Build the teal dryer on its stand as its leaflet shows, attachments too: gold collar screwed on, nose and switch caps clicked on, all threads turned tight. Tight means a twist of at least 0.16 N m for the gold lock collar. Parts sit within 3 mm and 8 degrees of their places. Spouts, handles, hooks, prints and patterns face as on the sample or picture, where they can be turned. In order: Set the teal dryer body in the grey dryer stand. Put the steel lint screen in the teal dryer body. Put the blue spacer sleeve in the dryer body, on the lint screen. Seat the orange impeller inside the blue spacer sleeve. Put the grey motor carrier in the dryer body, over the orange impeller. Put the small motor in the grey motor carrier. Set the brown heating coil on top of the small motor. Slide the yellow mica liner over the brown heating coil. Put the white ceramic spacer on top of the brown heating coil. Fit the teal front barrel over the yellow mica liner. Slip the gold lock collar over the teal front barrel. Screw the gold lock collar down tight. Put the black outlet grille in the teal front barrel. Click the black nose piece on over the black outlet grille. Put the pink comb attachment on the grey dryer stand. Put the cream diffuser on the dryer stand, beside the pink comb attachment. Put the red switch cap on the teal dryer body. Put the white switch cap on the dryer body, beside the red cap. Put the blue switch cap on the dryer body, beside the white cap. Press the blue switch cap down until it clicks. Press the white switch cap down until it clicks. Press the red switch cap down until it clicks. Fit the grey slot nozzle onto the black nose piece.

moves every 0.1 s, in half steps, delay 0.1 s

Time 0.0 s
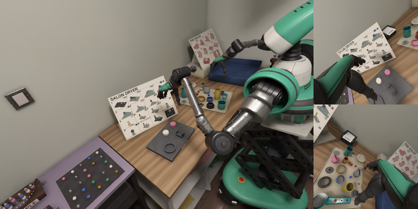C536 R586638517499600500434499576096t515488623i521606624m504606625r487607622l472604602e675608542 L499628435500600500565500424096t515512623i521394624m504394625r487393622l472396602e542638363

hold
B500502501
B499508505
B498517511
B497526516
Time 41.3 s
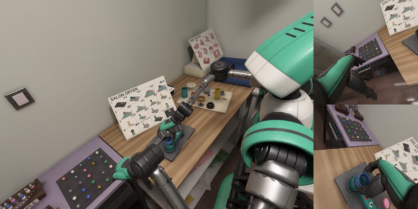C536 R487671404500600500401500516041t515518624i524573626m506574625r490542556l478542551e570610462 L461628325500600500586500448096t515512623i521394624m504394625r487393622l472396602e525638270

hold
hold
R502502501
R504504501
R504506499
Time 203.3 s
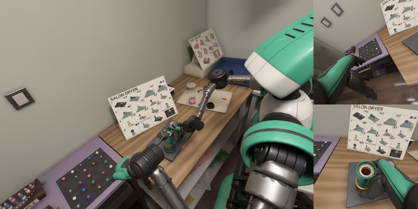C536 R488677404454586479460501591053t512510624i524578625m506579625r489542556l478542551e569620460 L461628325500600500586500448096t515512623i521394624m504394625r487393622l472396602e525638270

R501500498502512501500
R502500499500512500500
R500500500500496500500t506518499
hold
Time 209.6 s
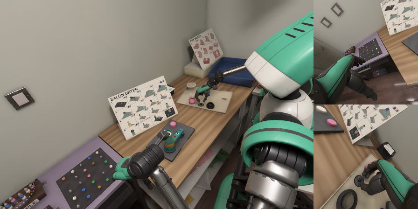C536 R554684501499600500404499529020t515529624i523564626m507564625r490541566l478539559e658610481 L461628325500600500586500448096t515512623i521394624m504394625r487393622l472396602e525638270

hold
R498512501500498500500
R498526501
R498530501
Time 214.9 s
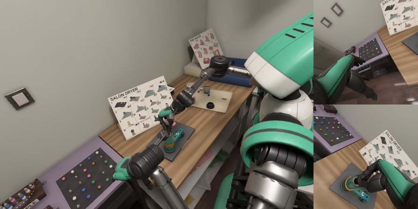C536 R488650403500600500414500552003t515536624i524553625m507555626r490541560l479540554e566601456 L461628325500600500586500448096t515512623i521394624m504394625r487393622l472396602e525638270

R500514500
hold
R502500501
hold
hold
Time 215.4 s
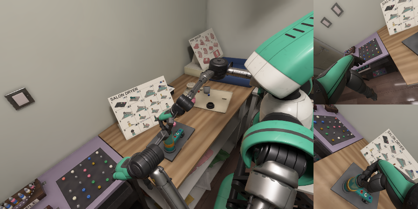C536 R488653403499600500414499552003t515536624i524553625m507555626r490541560l479540554e566602456 L461628325500600500586500448096t515512623i521394624m504394625r487393622l472396602e525638270

R500504500
R502508501498500501500
R502510501
R501510502
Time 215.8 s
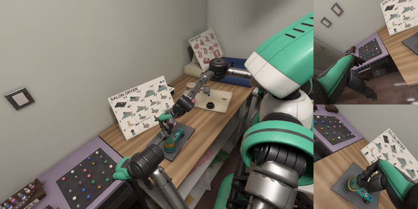C536 R488654403499600499414500552003t515536624i524553625m507555626r490541560l479540554e566602457 L461628325500600500586500448096t515512623i521394624m504394625r487393622l472396602e525638270

R500508500e499496498
R500508500
hold
hold
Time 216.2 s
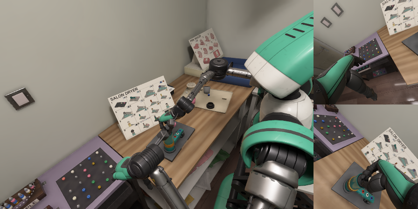C536 R488656403499600499414500552003t515536624i524553625m507555626r490541560l479540554e566603457 L461628325500600500586500448096t515512623i521394624m504394625r487393622l472396602e525638270

hold
R500500500t500503499i499499499m500498499
R500502500t500499500i500499500m500499500
Ri500501500m500501500
Rt500499500i500502500m500502500
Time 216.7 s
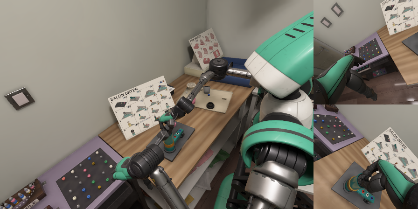C536 R488657403499600499414500552005t515535625i524554625m507555626r490541560l479540554e566603457 L461628325500600500586500448096t515512623i521394624m504394625r487393622l472396602e525638270

R500496500t500498500i500503500m500503500
R500490500t500497500i500504500m500503500
R500480500t500494500i500509500m500508500r500500502l500500502
R502474501t500496500l500499504
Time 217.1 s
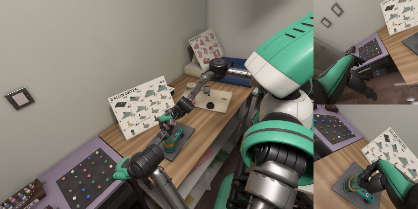C536 R488656403499600499414499552009t515533625i524556625m507558626r490541560l479540554e566603457 L461628325500600500586500448096t515512623i521394624m504394625r487393622l472396602e525638270

R502472501t500498500m500504500
R500476500r500500502l501499504
R500486500r500500502l500500502
Rr500500502
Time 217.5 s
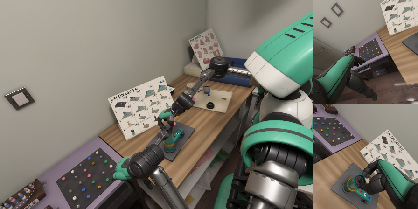C536 R488651404499600499414499552020t515529625i524564625m507564626r490541562l478539558e566601457 L461628325500600500586500448096t515512623i521394624m504394625r487393622l472396602e525638270

R500498500r500500502l500500501
hold
R502500501t500498500i500502500m499503500
R510500509t500492500i500508500m499508500r500499501
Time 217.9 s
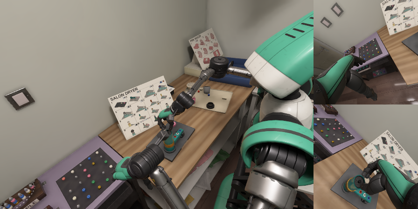C536 R488650403499600499414499552020t515529625i524564625m507564626r490541565l478539560e566600457 L461628325500600500586500448096t515512623i521394624m504394625r487393622l472396602e525638270

R522500523t500487500i500513500m500513500
R540504543500496500500t500486500i500514500m500514500r500499501
R553508559500494500500e555498562
R565512571500494500500e570498568
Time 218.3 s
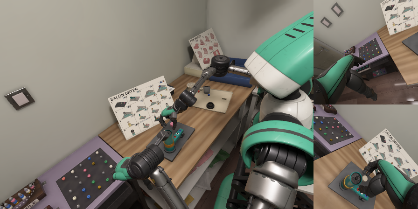C536 R494651410499600499414499550046t515516625i524578625m506578626r490540566l478539560e574600466 L461628325500600501586500448096t515512623i521394624m504394625r487393622l472396602e525638270

R569514577500494500500e580502567
R571516579501494498500
R571516577501494498500
R569516577501494498500
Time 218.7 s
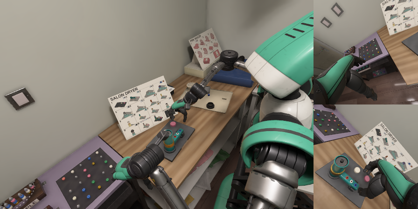C536 R507653425498600499412499547052t515513625i524580625m506580626r490540566l478539560e588601478 L461628325500600501586500448096t515512623i521394624m504394625r487393622l472396602e525638270

R569516579501494498500
R571516579501494498500e615508534
R571518577500494500500e620508523
R571518577500494500500e620512510
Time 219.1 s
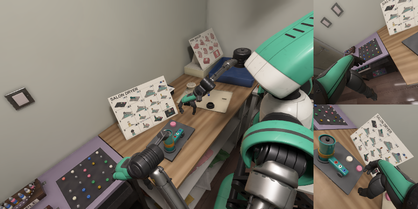C536 R523657442499600500409499542052t515513625i524580625m506580626r490540566l478539560e612604487 L461628325500600501586500448096t515512623i521394624m504394625r487393622l472396602e525639270

R571518579502494499500e621514500
R569518579501494498500
R569518577500492500500
R571520577500494500500
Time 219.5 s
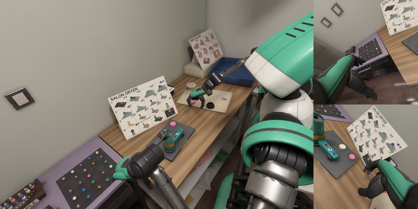C536 R540662461499600500407499537052t515513625i524580625m506580626r490540566l478539560e645608486 L461628325500600501586500448096t515512623i521394624m504394625r487393622l472396602e525638270

R571520579501494498500
R569522579501494498500
R569526577500494500500e580508455
R568530574500494500500e569508458
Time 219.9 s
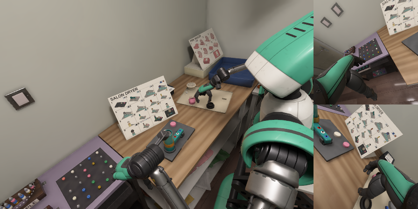C536 R553666475499600500406499533052t515513625i524580625m506580626r490540566l478539560e661609479 L461628325500600501586500448096t515512623i521394624m504394625r487393622l472396602e525638270

R565536571501494498500e552506463
R551542559502494501500e535502473
R540548543
R522542525
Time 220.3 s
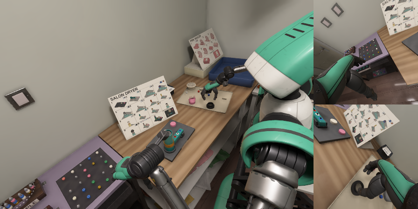C536 R567674490499600500404499529052t515513625i524580625m506581626r490540566l478539560e673610471 L461628325500600500586500448096t515512623i521394624m504394625r487393622l472396602e525638270

R508530509
R502516501
hold
R500500500
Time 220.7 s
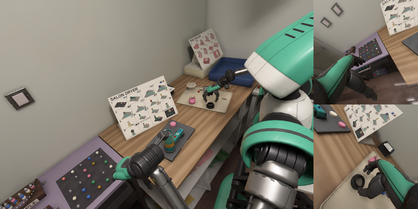C536 R570681494499600501404499529052t515513625i524580625m506580626r490540566l478539560e673610471 L461628325500600500586500448096t515512623i521394624m504394625r487393622l472396602e525638270

hold
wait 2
R498506499
R498516499499498498500
R498524501
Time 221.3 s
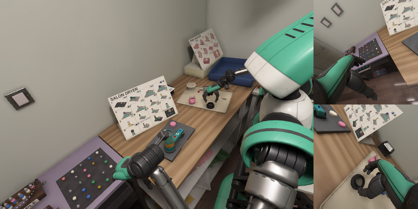C536 R569682494499600501404499529052t515513625i524580625m506580626r490540566l478539560e672610472 L461628325500600500586500448096t515512623i521394624m504394625r487393622l472396602e525638270

R499524502500500500500
R500520500
R501516498
hold
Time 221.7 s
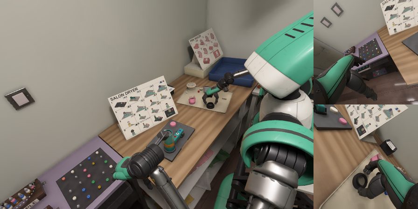C536 R569686494500600500404500528052t515513625i524580625m506580626r490540566l478539560e671610473 L461628325500600500586500448096t515512623i521394624m504394625r487393622l472396602e525638270

R500502500
hold
hold
R499502502t500507500i500495500m500494500
R501504502
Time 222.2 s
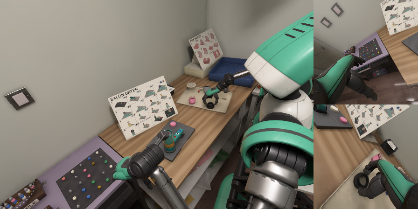C536 R569688494500600500404500528050t515514625i524580625m506580626r490540566l478539560e671610473 L461628325500600500586500448096t515512623i521394624m504394625r487393622l472396602e525638270

Ri500495500m500494500
Rt500505500i500495500m500494500
R500500500t500504500i500495500m500494500
Rt500504500i500495500m500494500
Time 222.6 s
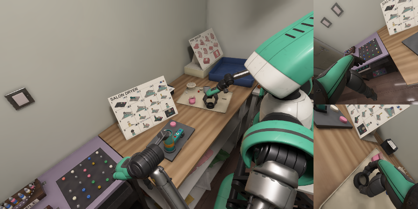C536 R569688494500600500404500528037t515520625i524573625m506572626r490540566l478539560e671610473 L461628325500600500586500448096t515512623i521394624m504394625r487393622l472396602e525638270

Rt500506499i499498500m500496499
Rt501521494i498492498m500491496r500501498l501500498
Rt503534488i498486496m499485493r500500497
Rt503537486i498483495m499482492l501500497
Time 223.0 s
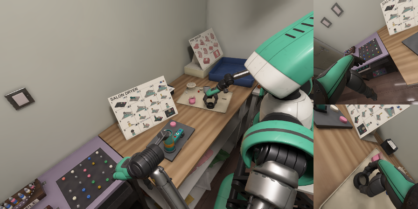C536 R569688494500600500404500528035t515522624i524572625m506571626r490540565l479539559e671610473 L461628325500600500586500448096t515512623i521394624m504394625r487393622l472396602e525638270

Ri498481495m500481493r500500497l501500497
Rm500481493r500500497
R500496500r500500497l501500498
R500486500r500500497l500500498
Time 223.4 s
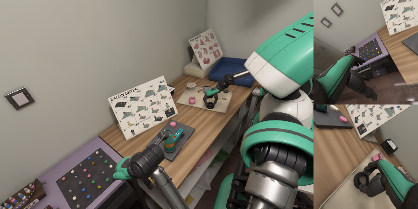C536 R569688494500600500404500528033t516523624i524572625m506571625r491540561l480539555e671610473 L461628325500600500586500448096t515512623i521394624m504394625r487393622l472396602e525638270

R499472498
R489458486r500501497l500500498
R477448472500502500500
R457444454500504500500
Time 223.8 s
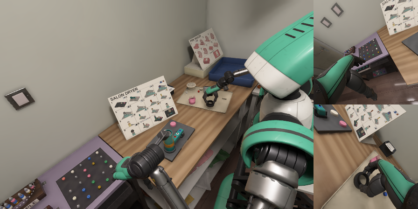C536 R568681492500600500404499528033t516523624i524572625m505571625r491540558l479539553e672610472 L461628325500600500586500448096t515512623i521394624m504394625r487393622l472396602e525638270

R441446437500506500500r499501499l500501499
R434452426500506500500
R433458424500506500500
R431464423498506499500t502535487r500501499l500501499
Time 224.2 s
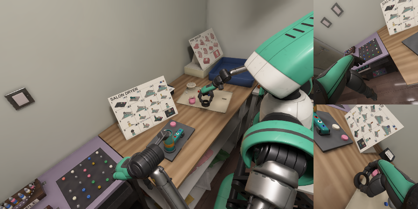C536 R555671478500600501405499532033t516523624i524572625m505571625r490541557l479540552e665610477 L461628325500600500586500448096t515512623i521394624m504394625r487393622l472396602e525638270

R431466421498508499500
R431466421500508500500e396484536
R431468421500506500500
R429468423500506500500
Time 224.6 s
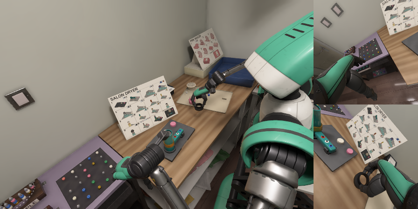C536 R540663461500600500407500538033t515523624i524572625m505571625r490542556l478541551e645608486 L461628325500600500586500448096t515512623i521394624m504394625r487393622l472396602e525638270

R429468421499506502500
R431468421499506502500
R431468421500506500500
R431466421500506500500e379474471
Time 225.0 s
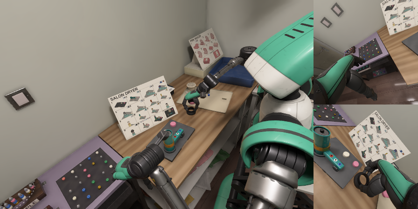C536 R525656444500600500409500542033t515523624i524572625m505571625r490542556l478541551e619604488 L461628325500600500586500448096t515512623i521394624m504394625r487393622l472396602e524638270

R431466421499508502500e388474463
R431468421499506502500e393474452
R431470421500506500500
R429468421500506500500
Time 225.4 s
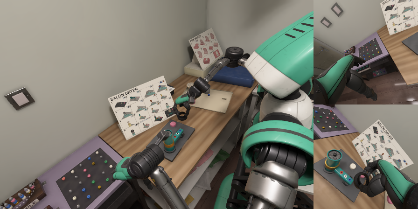C536 R510649427500600500411500546033t515523624i524572625m505571625r490542556l478541551e594599480 L461628325500600500586500448096t515512623i521394624m504394625r487393622l472396602e525638270

R432474420499506502500
R433482422499506502500e423488429
R436490427499506502500e430490425
R451506446
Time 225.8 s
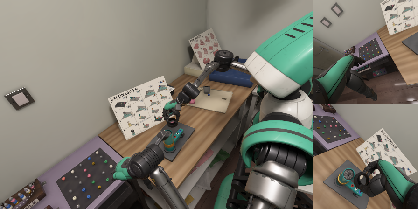C536 R495645410500600499414500551033t515523624i524572625m505571625r490542556l478541551e574596466 L461628325500600500586500448096t515512623i521394624m504394625r487393622l472396602e525638270

R469522464
R486528483
R495526496
R499516502
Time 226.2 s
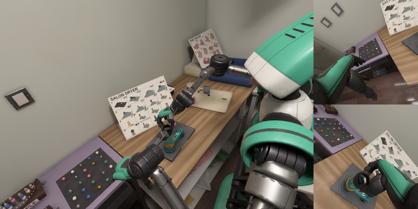C536 R489649403499600499414500552033t515523624i524572625m505571625r490542556l478541551e566598457 L461628325500600500586500448096t515512623i521394624m504394625r487393622l472396602e525638270

hold
R502498501500502500500
hold
hold
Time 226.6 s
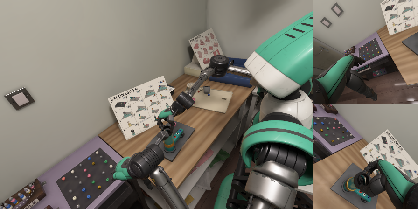C536 R489650403499600499415500552033t515523624i524572625m505571625r490542556l478541551e566599457 L461628325500600500586500448096t515512623i521394624m504394625r487393622l472396602e525638270

R500500500
R500504500
R500506500498500499500
R500508500
R499508502
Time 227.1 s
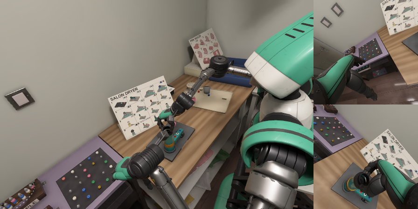C536 R489651403500600498415500552033t515523624i524572625m505571625r490542556l478541551e566599457 L461628325500600500586500448096t515512623i521394624m504394625r487393622l472396602e525638270

R501508502499500502500
R502508501
R502510499
R501510498
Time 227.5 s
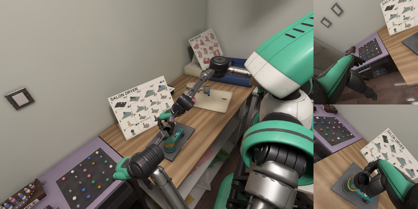C536 R489653404499600498415500552033t515523624i524572625m505571625r490542556l478541551e566600457 L461628325500600500586500448096t515512623i521394624m504394625r487393622l472396602e525638270

R500504500
hold
hold
hold
R500504500
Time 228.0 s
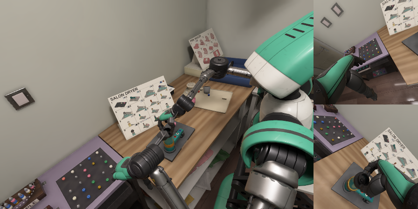C536 R489654404499600498415500552033t515523624i524572625m505571625r490542556l478541551e566601457 L461628325500600500586500448096t515512623i521394624m504394625r487393622l472396602e525638270

R501510498
R502516499
R504522499e500502500
R504526501
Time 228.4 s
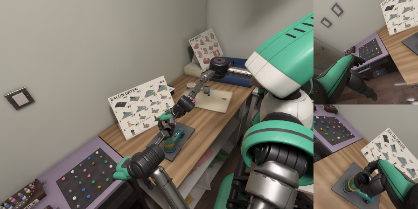C536 R489655404497600498415499552033t515523624i524572625m505571625r490542556l478541551e566601457 L462628325500600500586500448096t515512623i521394624m504394625r487393622l472396602e525638270

R504530499
R504530499
hold
R502522501
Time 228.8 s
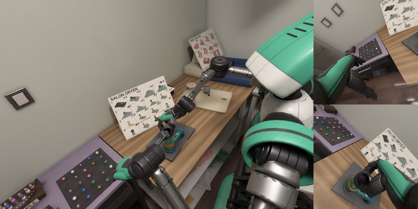C536 R489655403497600498415498552033t515523624i524572625m505571625r490542556l478541551e566601457 L462628325500600500586500448096t515512623i521394624m504394625r487393622l472396602e525638270

R500514500
R500506500
R500498500
R500498500
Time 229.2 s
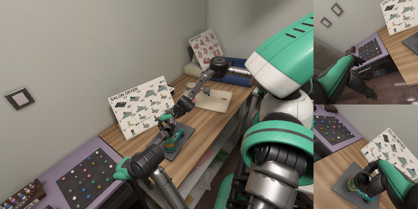C536 R489655404499600498415500552033t515523624i524572625m505571625r490542556l478541551e566601457 L461628325500600500586500448096t515512623i521394624m504394625r487393622l472396602e525638270

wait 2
R500498500t502519495i499491498m500490497
Rt500499500i500499500m500499500
Ri500501500m500501500
Rt500499500i500502500m500502500
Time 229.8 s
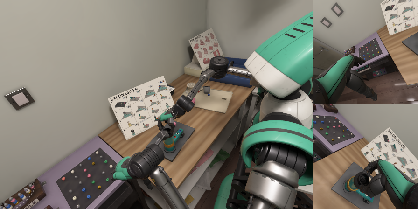C536 R488655404499600498415500552035t515522624i524572625m505571625r490542556l478541551e566601457 L461628325500600500586500448096t515512623i521394624m504394625r487393622l472396602e525638270

R502494501t500500499i500503500m500502500
R502488501t500499500i500503500m500503500
R500476500t500491500i500508500m500508500r500499504l500499503
R500468500t500492500
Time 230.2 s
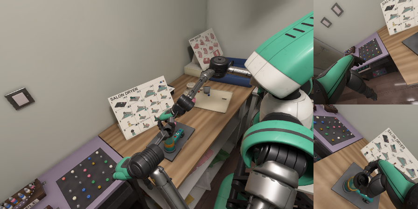C536 R489653404499600498415500552041t515520624i524576625m505575626r490542556l478541551e566600457 L461628325500600500586500448096t515512623i521394624m504394625r487393622l472396602e525638270

R500466500t500494500i500503500m501504500r500497504l501498504
R500472500t500499500r500499505l501499505
R501484498
Rr500501503
